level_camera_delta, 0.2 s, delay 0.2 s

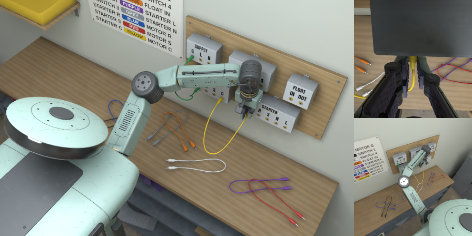R 247 1151 971, 9 99 14, 84 0 -54, 11. Base. Camera 1410, -1 77 64, 100 1 0

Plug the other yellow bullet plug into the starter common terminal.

R501502503502500498489 B500500500
